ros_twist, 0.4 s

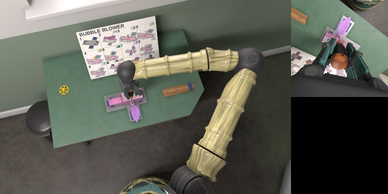R 575 -303 945, 0 0 -100, 17 99 0, 30. Base. Camera 155 -78 2141, 28 -21 -94, -61 -79 0

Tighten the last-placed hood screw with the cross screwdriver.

twist: {linear: {x: -0.002, y: -0.008, z: -0.003}, angular: {x: 0.00, y: 0.00, z: -1.94}}
gripper: {position: 0.020}
cmd_vel: {linear: {x: 0.000, y: 0.000}, angular: {z: 0.000}}
